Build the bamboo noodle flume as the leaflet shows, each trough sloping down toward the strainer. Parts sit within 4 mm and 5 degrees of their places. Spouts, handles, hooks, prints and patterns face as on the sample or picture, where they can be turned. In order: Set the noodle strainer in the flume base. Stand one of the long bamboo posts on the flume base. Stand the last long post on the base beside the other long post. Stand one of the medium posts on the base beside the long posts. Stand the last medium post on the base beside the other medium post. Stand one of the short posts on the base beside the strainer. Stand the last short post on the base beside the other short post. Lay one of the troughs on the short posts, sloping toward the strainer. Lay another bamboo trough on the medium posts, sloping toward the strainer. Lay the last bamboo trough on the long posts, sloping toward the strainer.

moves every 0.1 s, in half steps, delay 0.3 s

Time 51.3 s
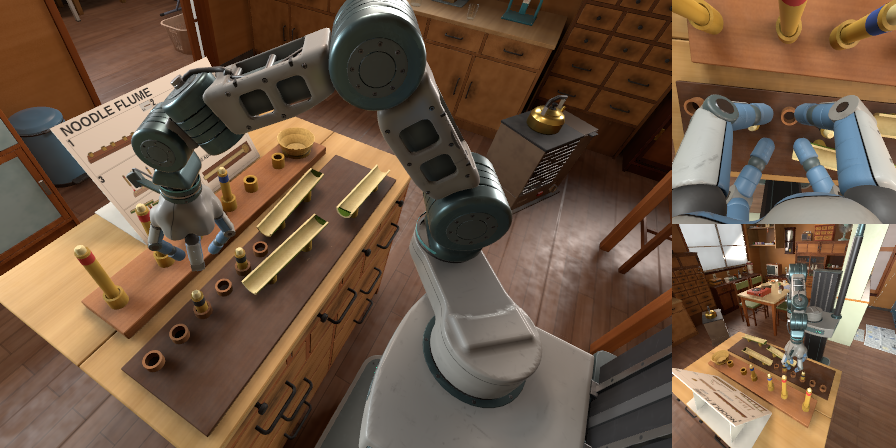C549 R444640348490599504593508535040t500471657i529500657m500529657r471500658e514541344

hold
R500500500
hold
R500502500
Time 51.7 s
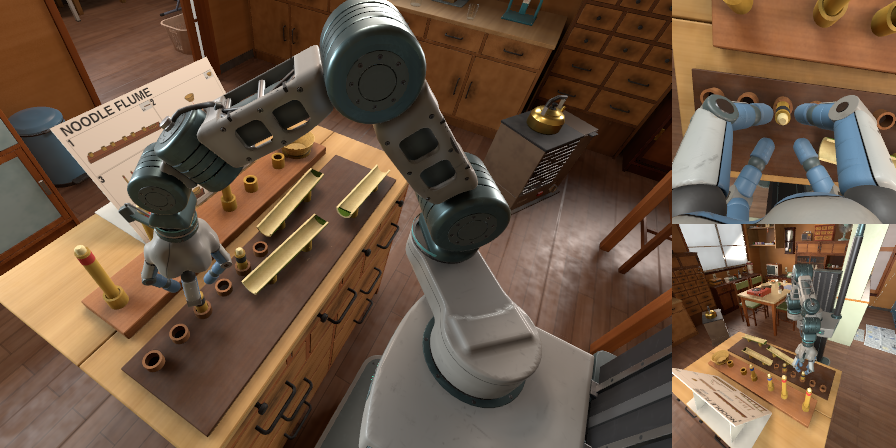C549 R444645338489599505592509537040t500471657i529500657m500529657r471500658e512541339

R500516500
R500534500t500504500i497500500m500497500r503500499
R500548500t500504499i493500498m500493498r509500497
R499554498t500503500i496500500m500496500r505500500
R500546500t500503501i496500501m500496501r504500501
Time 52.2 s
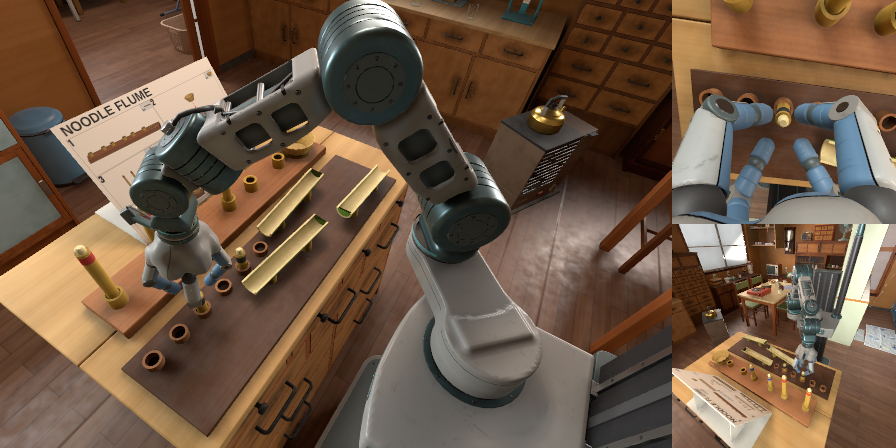C549 R444647338489599505592509537040t500471657i529500657m500529657r471500658e511542339

R500534500t500503501m500497501r502500501
R501518502t500504500i496500500m500496500r504500500
Rt500505500i495500500m500495500r505500500
R500500500t500505500i495500500m500495500r505500500
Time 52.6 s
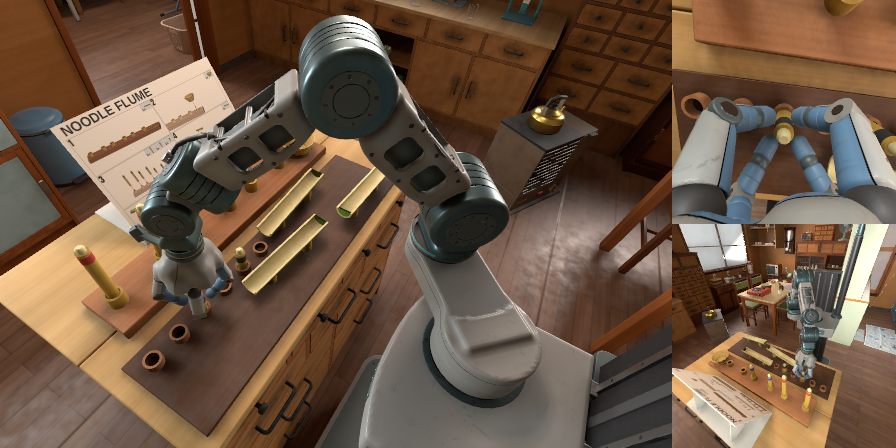C549 R444658337489599505592509537030t500475657i524500657m500524657r477500657e506546338

Rt500505500i495500500m500495500r505500500
Rt500501499i498500499m500498499r502500499
Rt500508495i487500493m500488493r513500493
Rt500515491i476500486m500477486r523500486
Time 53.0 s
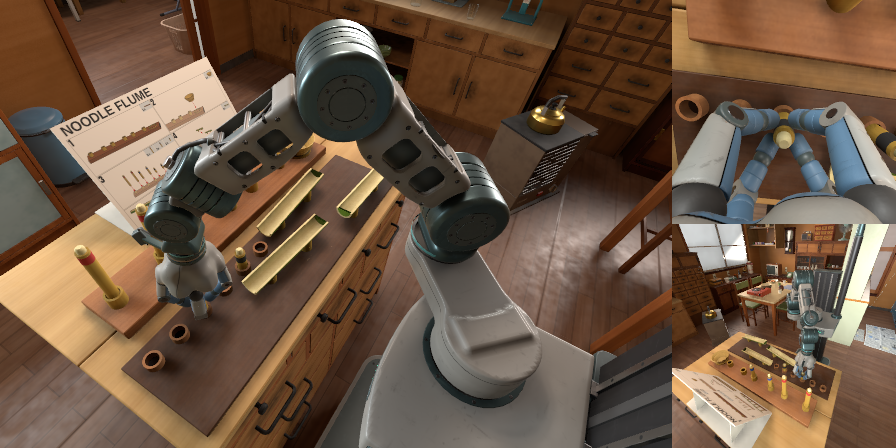C549 R444659337489599505592509537020t500480658i520500658m500519658r481500658e505547338

R500496500t500519489i471500481m500471482r529500481
R500476500t500518490m500472483r528500482
R500456503t500517491i472500482
R503442513
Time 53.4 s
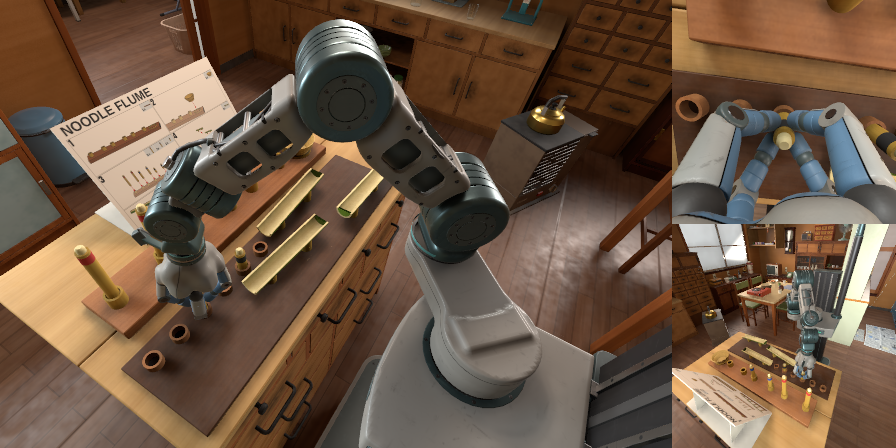C549 R444659337489599505592509537016t500482656i518500657m500517657r483500657e505547338

R507442531
R514462561502502499500e530492527
R521484589
R524494602499504498500
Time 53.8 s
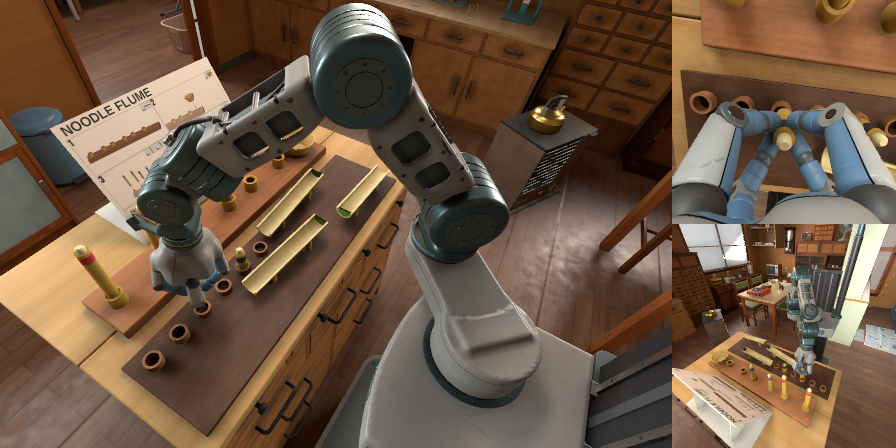C549 R444649339488599505592509537016t500483656i517500657m500517657r483500657e509543339

R524494602
R523494600500504500500
R523492600501504502500
R523494600500504500500
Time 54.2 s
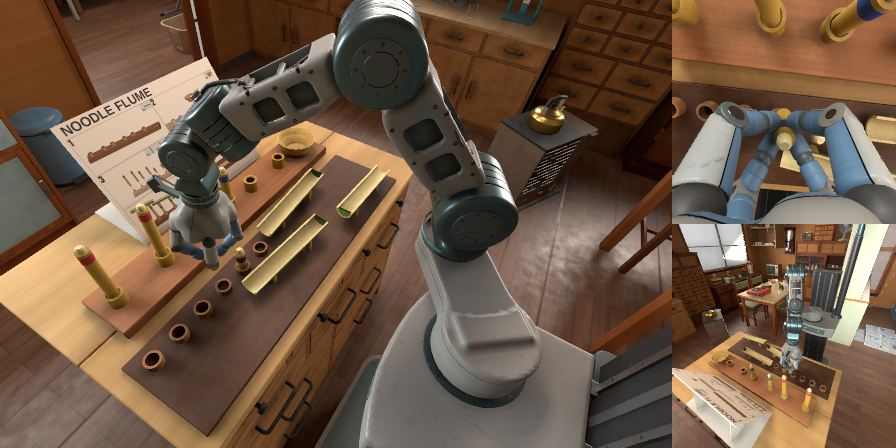C549 R448646358489599505593508535016t500483656i517500657m500517657r483500657e515542347

R524494602500504500500
R523494600
R523494600501504502500e517518543
R524494602
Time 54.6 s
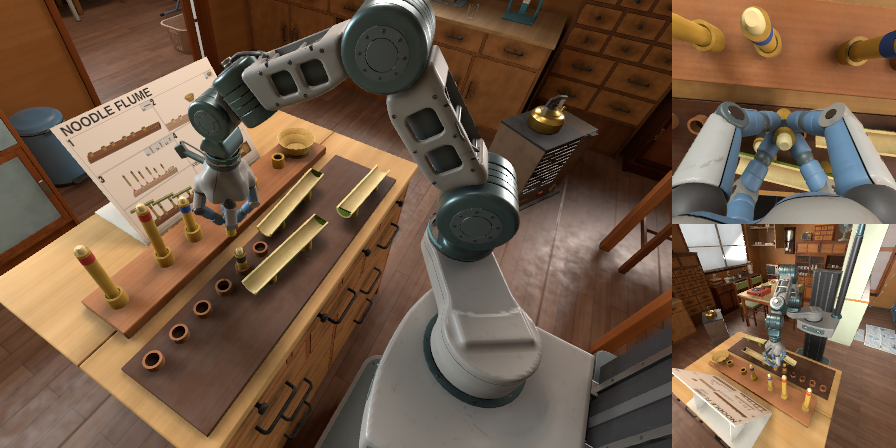C549 R454644380489599505594509532016t500483656i517500657m500517657r483500657e519542356

R524494602502504499500
R523494600502504499500
R522494599500504500500
R523494600500504500500
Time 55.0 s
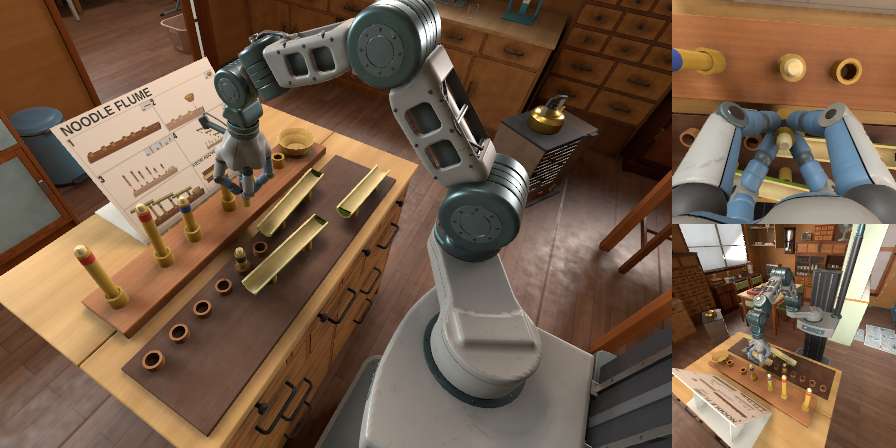C549 R459643402489599505595509530016t500483656i517500657m500517657r483500657e522546366

R524494602500504500500
R523494600501504502500
R523494600
R522498596502504499500e497552549
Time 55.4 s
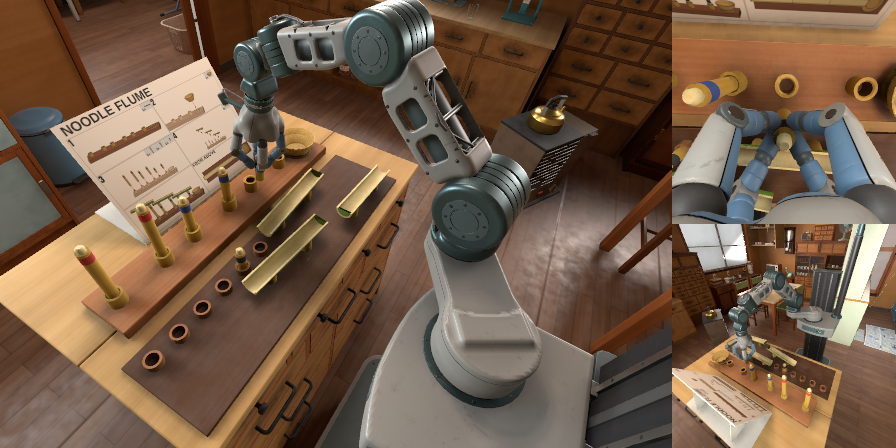C549 R464642424490599505596508527016t500483656i517500657m500517657r483500657e522550376

R520504587502504499500
R515512565
R507518540501502502500
R501514517
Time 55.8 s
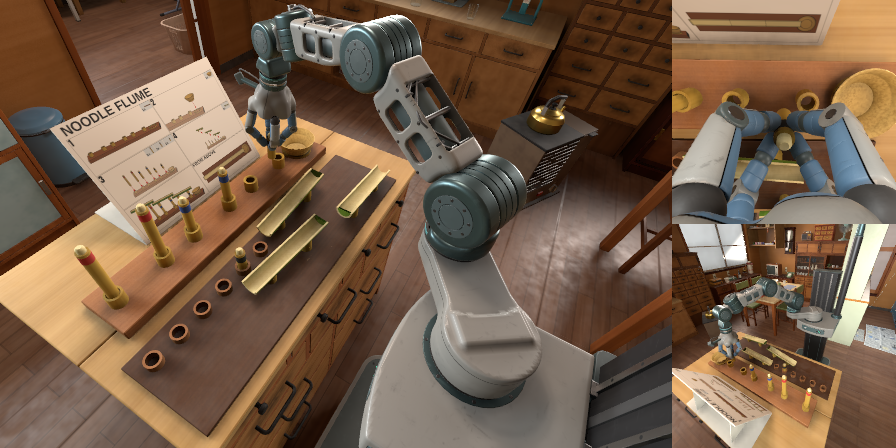C549 R469641445490599506596508525016t500483656i517500657m500517657r483500657e522559387

R502504506
hold
hold
hold
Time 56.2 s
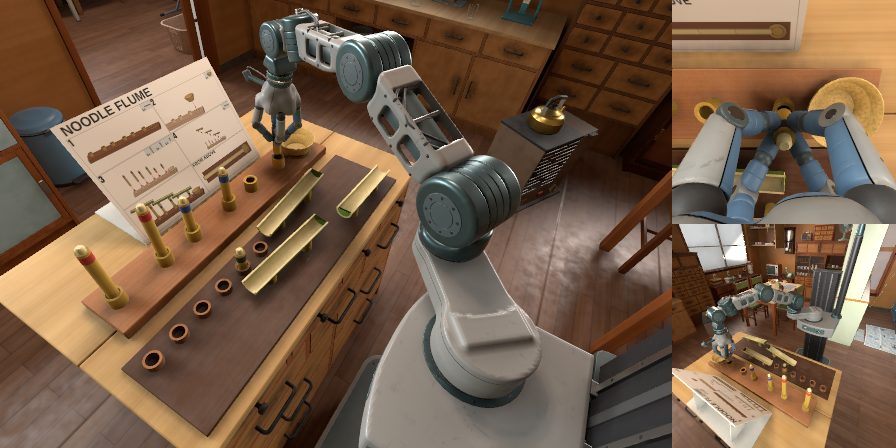C549 R471644453490599506597509524016t500483656i517500657m500517657r483500657e521567393

hold
R500510500499500496500
R499520498496500493500
R496524498
R500522500
